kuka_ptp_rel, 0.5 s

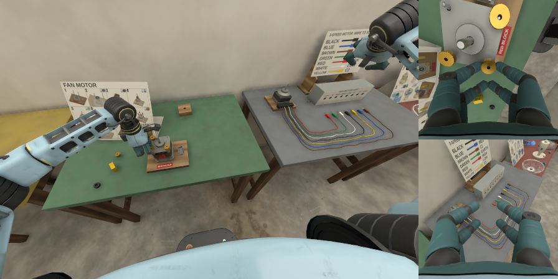R joints 102 82 -81 96 -136 86 -29, 523 -610 1239, 47 -67 -57, -82 -58 0, 28, tips 18 -22 131, 19 22 131, -19 22 131, -19 -23 131. L joints 69 44 -76 95 -105 90 -120, 497 195 940, 0 0 -100, -98 -19 0, 19, tips 19 18 131, 19 -17 131, -19 -7 127, -19 7 127. Torso joints 752. Base. Camera 127 -15 1444, 60 -10 -79, -17 -99 0

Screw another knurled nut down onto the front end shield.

R: PTP_REL {A1 0.02, A2 0.03, A3 0.01, A4 0.07, A5 0.00, A6 0.04, A7 0.01}
R: GRIP(27.9)
L: PTP_REL {A1 -0.63, A2 0.34, A3 0.70, A4 1.00, A5 -0.25, A6 0.57, A7 11.03}
L: GRIP(24.2)
L: SET_thumb({thumb_x 0.4, thumb_y 13.2, thumb_z 3.4})
L: SET_index({index_x 0.0, index_y -18.3, index_z 5.6})
L: SET_middle({middle_x 0.0, middle_y -4.4, middle_z 0.8})
L: SET_ring({ring_x 0.0, ring_y 4.5, ring_z 0.7})
